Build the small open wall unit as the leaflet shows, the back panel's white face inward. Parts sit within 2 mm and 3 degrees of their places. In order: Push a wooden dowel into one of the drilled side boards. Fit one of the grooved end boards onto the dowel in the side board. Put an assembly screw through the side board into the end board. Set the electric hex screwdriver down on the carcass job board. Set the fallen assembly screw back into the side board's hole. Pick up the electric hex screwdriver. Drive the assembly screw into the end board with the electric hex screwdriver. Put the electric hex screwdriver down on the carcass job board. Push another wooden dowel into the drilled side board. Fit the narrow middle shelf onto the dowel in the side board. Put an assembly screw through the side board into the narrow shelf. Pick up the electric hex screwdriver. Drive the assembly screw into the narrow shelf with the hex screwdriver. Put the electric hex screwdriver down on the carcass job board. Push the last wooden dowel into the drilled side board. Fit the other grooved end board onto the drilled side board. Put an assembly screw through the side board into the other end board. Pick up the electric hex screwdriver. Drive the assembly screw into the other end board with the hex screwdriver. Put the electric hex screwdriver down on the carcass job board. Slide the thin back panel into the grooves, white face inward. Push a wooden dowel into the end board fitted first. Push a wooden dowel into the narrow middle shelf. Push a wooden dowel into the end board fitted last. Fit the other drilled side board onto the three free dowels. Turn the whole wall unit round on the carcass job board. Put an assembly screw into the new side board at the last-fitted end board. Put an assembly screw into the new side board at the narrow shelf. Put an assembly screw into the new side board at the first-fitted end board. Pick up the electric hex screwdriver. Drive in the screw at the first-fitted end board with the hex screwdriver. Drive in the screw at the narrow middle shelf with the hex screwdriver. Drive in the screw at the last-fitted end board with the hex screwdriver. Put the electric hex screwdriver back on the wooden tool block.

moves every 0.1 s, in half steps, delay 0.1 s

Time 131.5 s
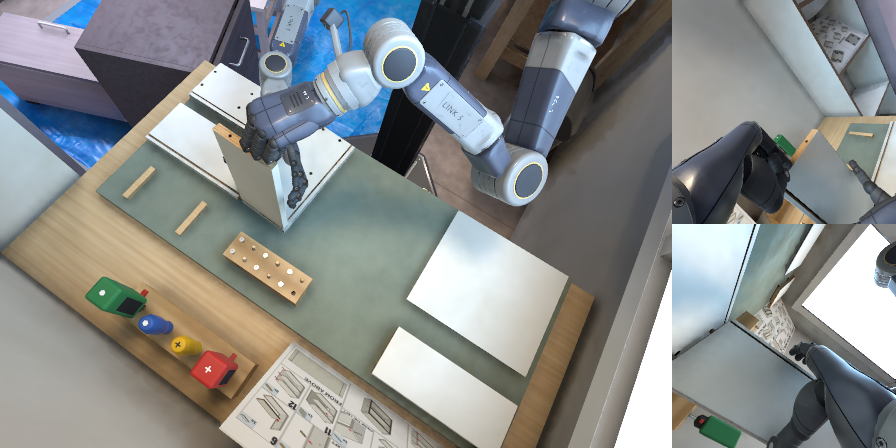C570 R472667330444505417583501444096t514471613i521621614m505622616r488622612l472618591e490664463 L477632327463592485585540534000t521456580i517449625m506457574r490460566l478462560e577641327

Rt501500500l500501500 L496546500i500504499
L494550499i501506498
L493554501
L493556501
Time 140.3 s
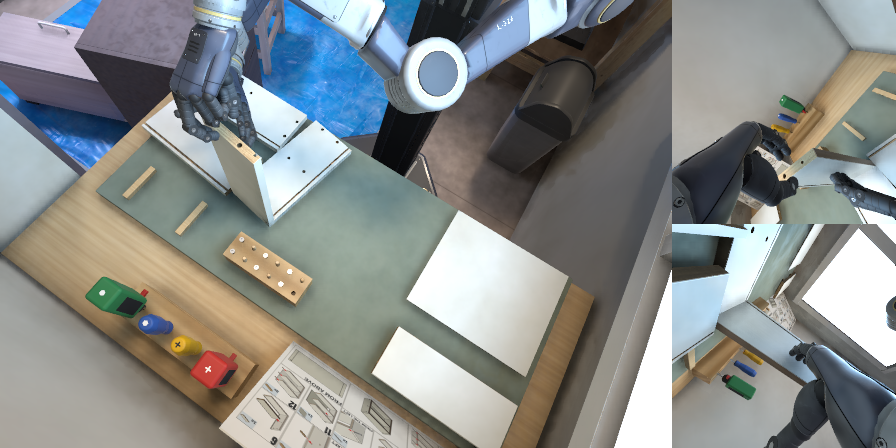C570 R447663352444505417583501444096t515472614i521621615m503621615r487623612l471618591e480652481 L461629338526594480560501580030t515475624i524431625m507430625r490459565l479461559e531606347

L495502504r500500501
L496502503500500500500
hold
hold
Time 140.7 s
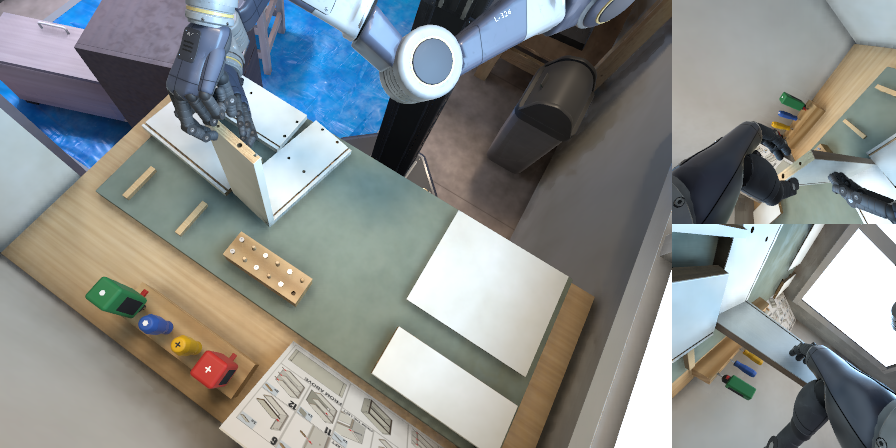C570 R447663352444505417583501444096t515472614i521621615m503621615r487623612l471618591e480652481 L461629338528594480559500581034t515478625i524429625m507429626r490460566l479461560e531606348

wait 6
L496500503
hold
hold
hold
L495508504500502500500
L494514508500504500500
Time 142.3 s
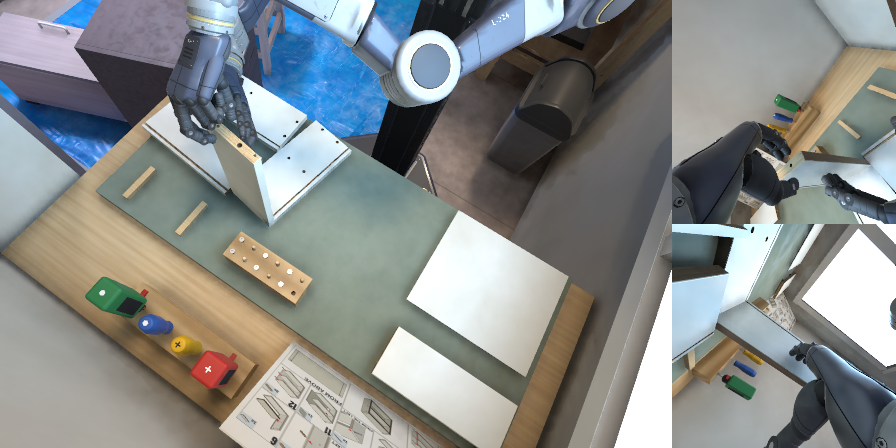C570 R447663352444505417583501444096t515472614i521621615m503621615r487623612l471618591e480652481 L459635339526594478564500577034t515478625i524429625m507429626r490460566l479461560e532610348

L490526511498508499500
L492518507500506500500
hold
hold
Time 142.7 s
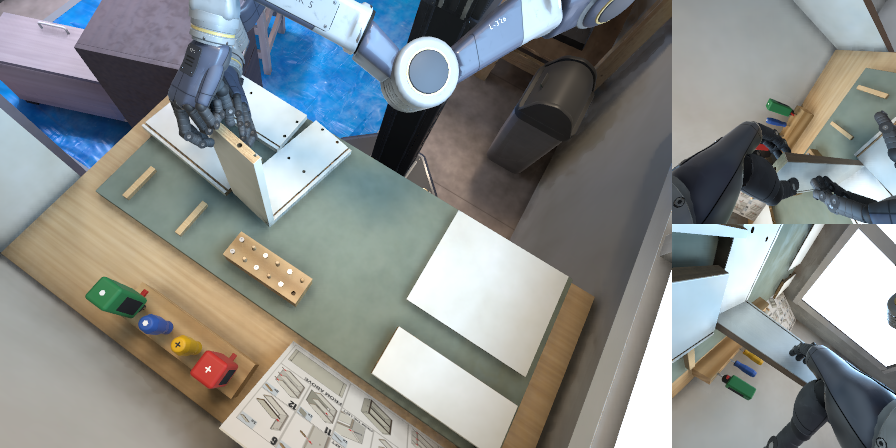C570 R447663352444505417583501444096t515472614i521621615m503621615r487623612l471618591e480652481 L458640341525594476568500573034t515478625i524429625m507429626r490460566l479461560e532611348

hold
L498502504t500493500i500505500m500506500
hold
Lt500493500i500505500m500506500
Lt500494500i500505500m500506500
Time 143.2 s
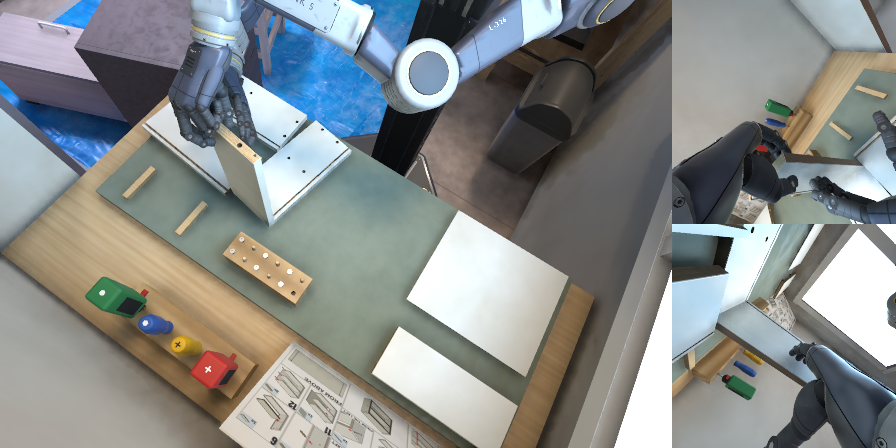C570 R447663352444505417583501444096t515472614i521621615m503621615r487623612l471618591e480652481 L458640341525594477568500573025t515473625i524433625m507433626r490460566l479461560e532611348

Lt500495500i500505500m500506500
Lt500494500i500505500m500506500
Lt500496499i500505500m500501499
Lt500494498i500502499m499504498
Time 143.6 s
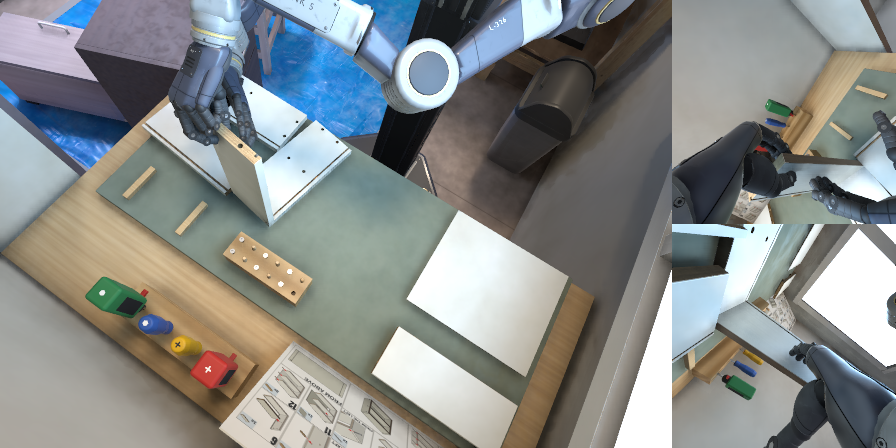C570 R447663352444505417583501444096t515472614i521621615m503621615r487623612l471618591e480652481 L458640341525594477568500573013t515467625i524438626m507439626r490460566l479461560e532611348

Lt501483494i499507497m499509496r500500498l500500498
Lt502474489i498512495m499514494r500500497
Lt503472488i497514495m499515493l501500497
Lr500500497
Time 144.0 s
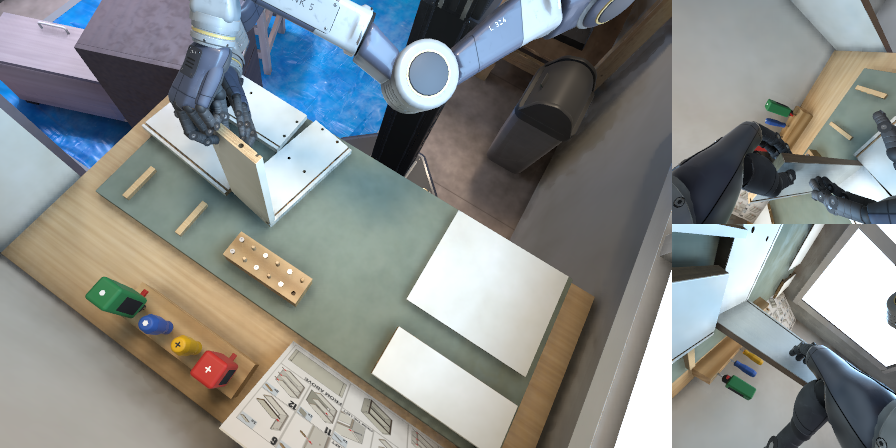C570 R447663352444505417583501444096t515472614i521621615m503621615r487623612l471618591e480652481 L458640341525594477568500573011t516465624i524439625m506440626r490460564l479461558e532612348

Li498514495r500500497l501499497
hold
Lt503473488r500500497l500500498
Ll500500498
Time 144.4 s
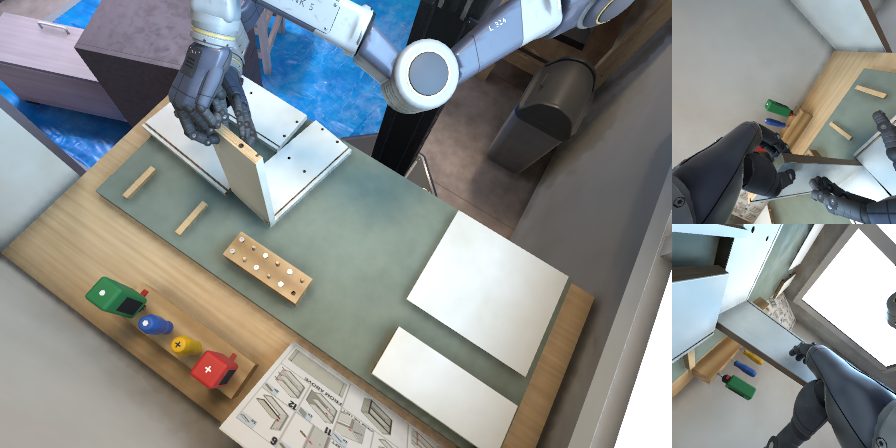C570 R447663352444505417583501444096t515472614i521621615m503621615r487623612l471618591e480652481 L458640340525594476568500573010t516465624i524439625m505440625r490460561l479460555e532612348

Lt502473488r500499497l500500498
hold
L498498504r499499498l500499498
hold
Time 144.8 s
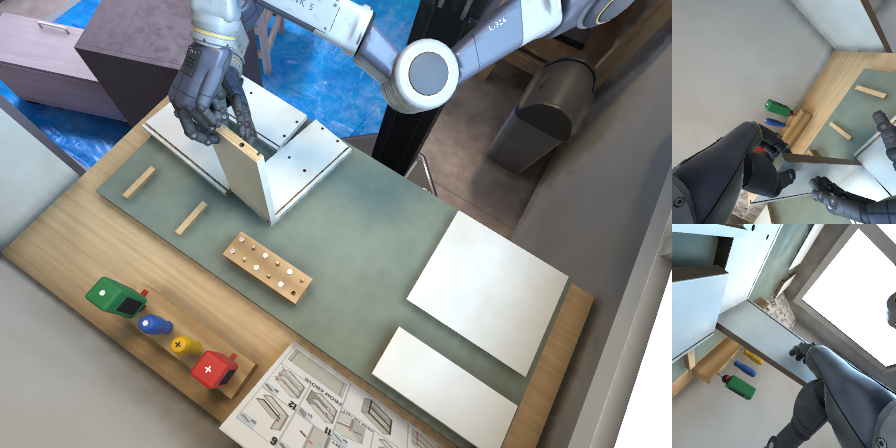C570 R447663352444505417583501444096t515472614i521621615m503621615r487623612l471618591e480652481 L458640341525594477568500573010t516465624i524439625m505440625r491459557l479460552e532612348

hold
L507494495503500504500r500498499l500499499
L518490482509500509500
L536486467514500516500
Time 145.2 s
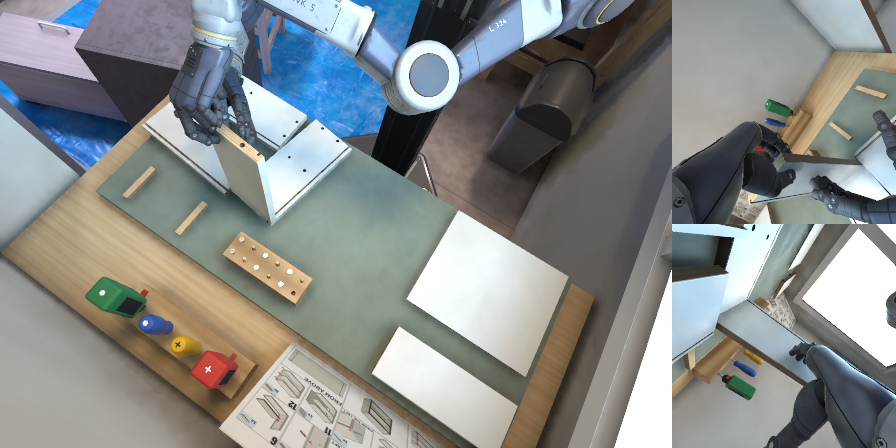C570 R447663352444505417583501444096t515472614i521621615m503621615r487623612l471618591e480652481 L459639340523595478568500573010t516465624i524439625m505440625r490458556l478458551e535613344

L552484453518500521500
L562486442524500524500
L566490440525500525500e600552431
L567496438525500525500
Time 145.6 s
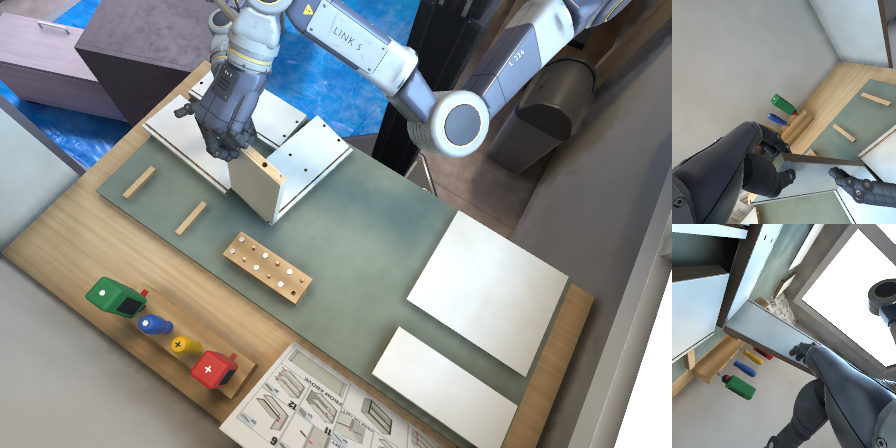C570 R447663352444505417583501444096t515472614i521621615m503621615r487623612l471618591e480651481 L471636329506600493568501573010t516465624i524439625m505440625r490457556l478458551e552623330

L567504438525500525500
L567510438525500525500
L566516440525500525500
L563522440524500526500t501474488
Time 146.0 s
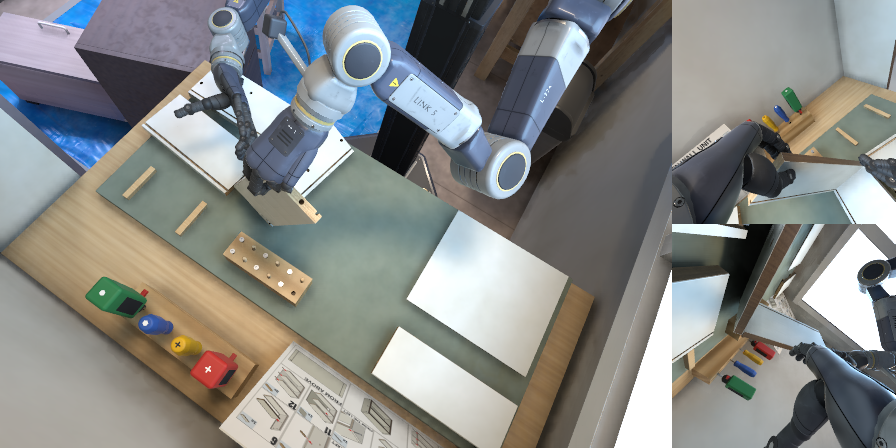C570 R447663352444505417583501444096t515472614i521621615m503621615r487623612l471618591e480651481 L485637315486598513568501573010t516465624i524439625m505440625r490457556l478458551e572637326

L562530442524500526500e594562518
L561536444525500525500
L560542446525500525500
L557548447524500526500
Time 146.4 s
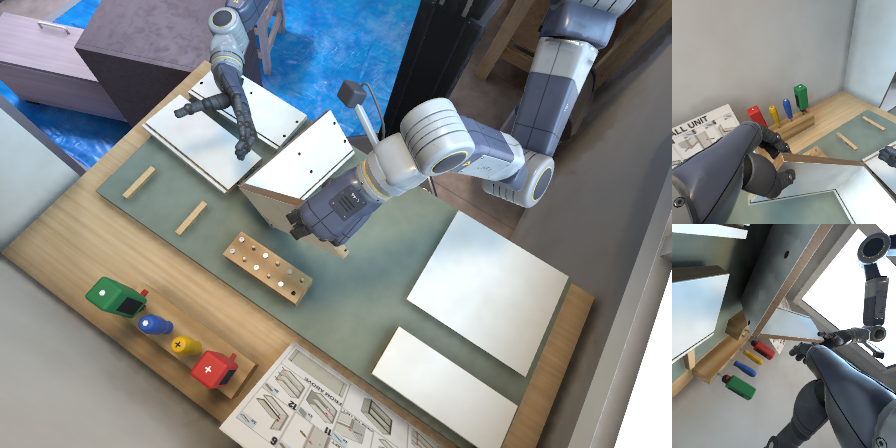C570 R447663352444505417583501444096t515472614i521621615m503621615r487623612l471618591e480651481 L499643303466589531568501573010t515465624i524439625m505440625r490457556l478458551e589649332

L556552450524500526500
L552558453525500525500
L548564455525500525500
L546568461524500526500
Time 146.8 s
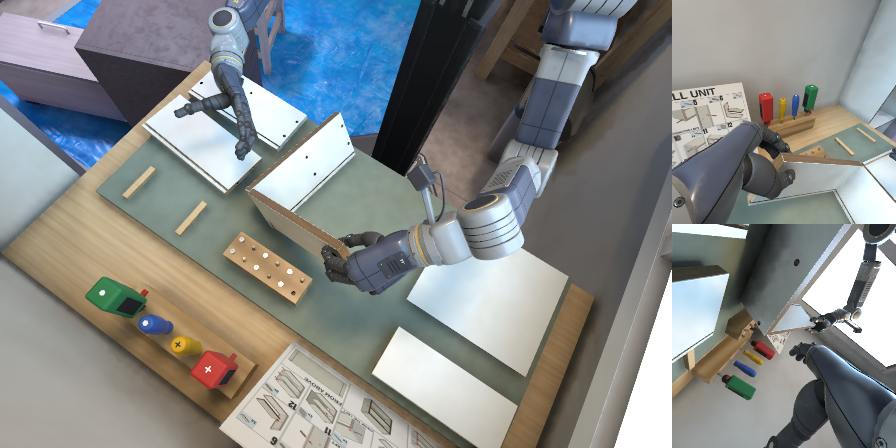C570 R447663352444505417583501444096t515472614i521621615m503621615r487623612l471618591e480651481 L511654291449573546568500573010t515465624i524439625m505440625r490457556l478458551e596657341

L541570465523500526500
L530568473522500523500
L519564481520500522500
L509552491516500517500t501474489i497515494
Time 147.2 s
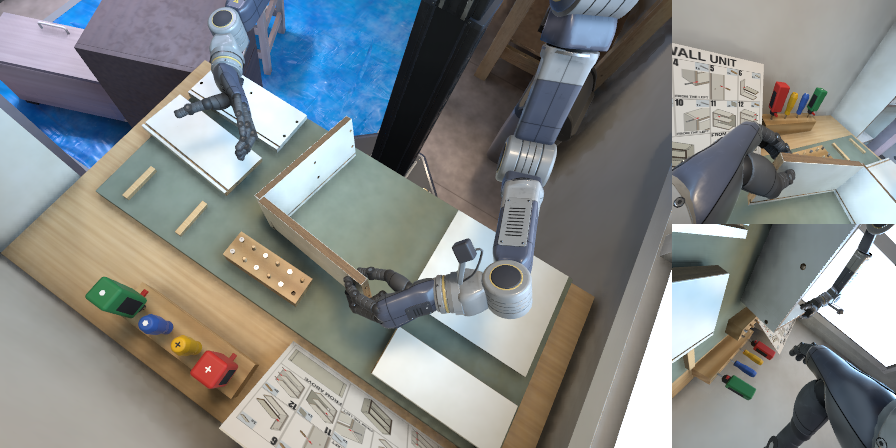C570 R447663352444505417583501444096t515472614i521621615m503621615r487623612l471618591e480651481 L519668284437552557568501574010t515465624i524439625m505440625r490457556l478458551e597659344

L504540497511500513500
L503532499509500509500
L503528499508500506500
L504522497506500505500
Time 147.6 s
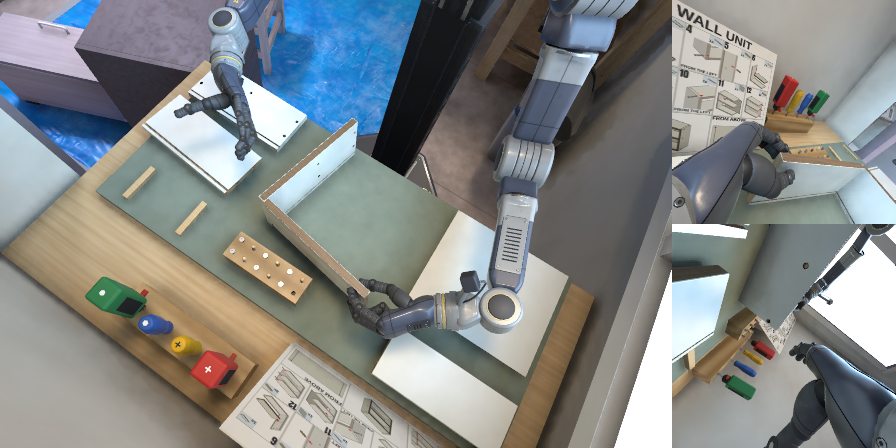C570 R447663352444505417583501444096t515472614i521621615m503621615r487623612l471618591e480651481 L520677282432540562567501574010t515465624i523439625m505440625r490457556l478458551e596658343

L505520498505500507500
L505514498504500505500
L503510499
L501504503499500502500
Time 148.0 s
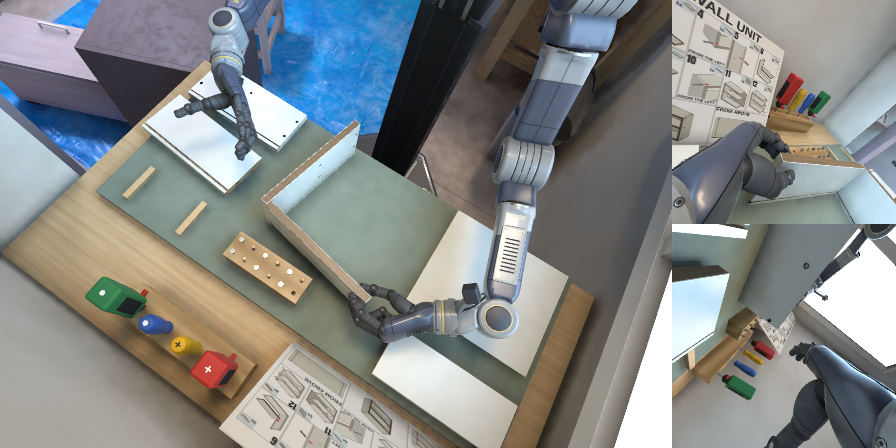C570 R447663352444505417583501444096t515472614i521621615m503621615r487623612l471618591e480651481 L521681281431535563568500574010t514465624i523439625m505440625r490457556l478458551e596658342

L501502503
hold
L501502503501500498500
hold
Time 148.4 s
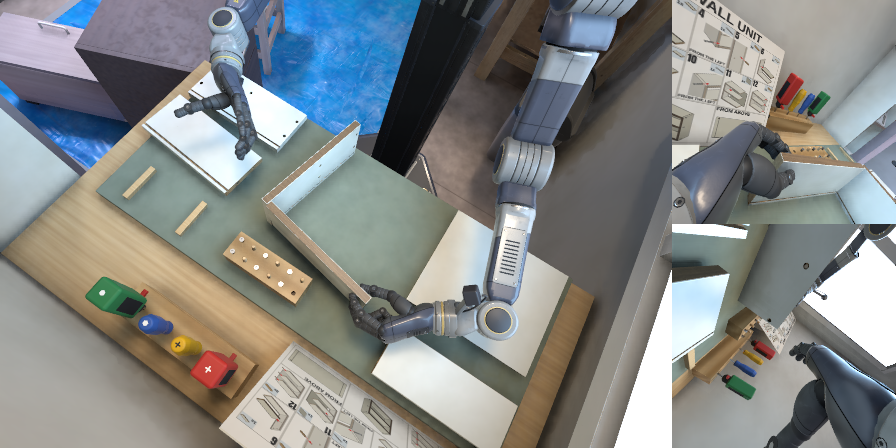C570 R447663352444505417583501444096t515472614i521621615m503621615r487623612l471618591e480651481 L521681281431534563568501574010t515465624i523439625m505440625r490457556l478458551e595657341

hold
hold
Lt501476491i498513495m500513494
Lt500489497i499506498m500506498
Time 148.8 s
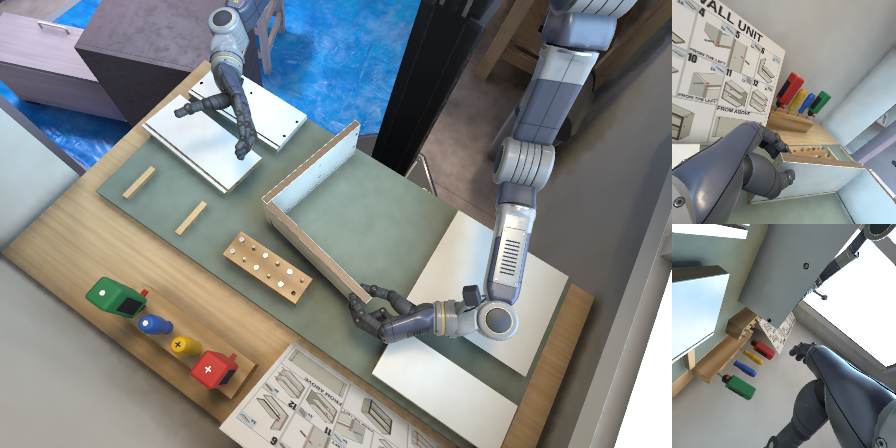C570 R447663352444505417583501444096t515472614i521621615m503621615r487623612l471618591e480651481 L521681281431534564568501574010t515465624i523439625m505440625r490457556l478458551e595657341

Lt500501500i500499500m500499500
Lt500501500i500498500m500498500
L498502504t500502500i500497500m500497500
Lt500503500i500496500m500497500
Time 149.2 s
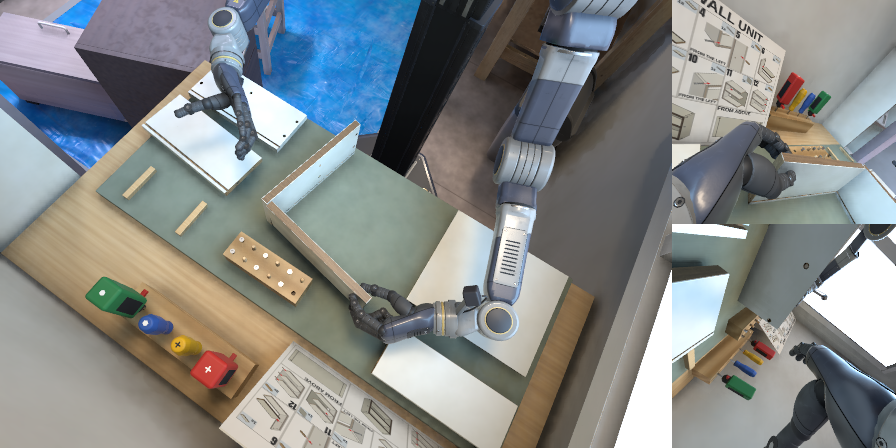C570 R447663352444505417583501444096t515472614i521621615m503621615r487623612l471618591e480651481 L522681281431534563568500574015t515467624i523437625m506438626r490457556l478458551e595657341

Lt500511499i500491500m500491499r500501502l500501501
Li501494500r500502506l501502505
Lt500506500m500495500r500501505l500502504
Lr500501503l500500504
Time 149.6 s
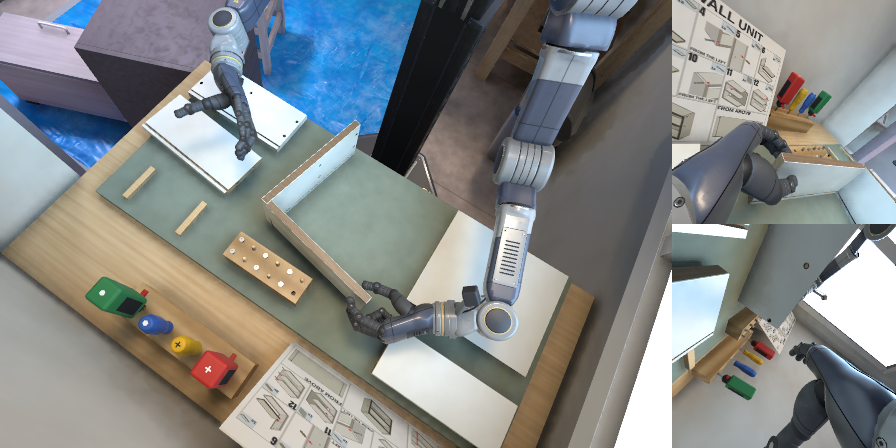C570 R447663352444505417583501444096t515472614i521621615m503621615r487623612l471618591e480651481 L521681281431534563568500574031t515476624i523430625m506431625r490458558l478459552e595657341

Lr500502504l500501504
Lm501500500l501501504
Li500499500
Lr500500502
